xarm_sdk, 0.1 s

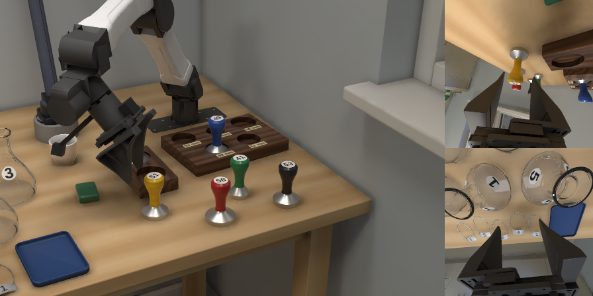R 398 -301 920, -1 -2 -100, -7 100 -2, 75. L 385 31 888, 44 46 -77, -72 69 0, 54. Camera 1532 -407 1568, -78 43 -46, 48 88 1
right.set_servo_cartesian([397.9, -300.8, 920.0, -178.6, -0.8, -176.1])
right.set_gripper_position(850)
left.set_servo_cartesian([384.8, 31.2, 888.0, 179.7, 39.5, -133.8])
left.set_gripper_position(608)

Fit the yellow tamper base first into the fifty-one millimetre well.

left.set_servo_cartesian([389.1, 31.6, 885.0, 179.7, 39.5, -133.8])
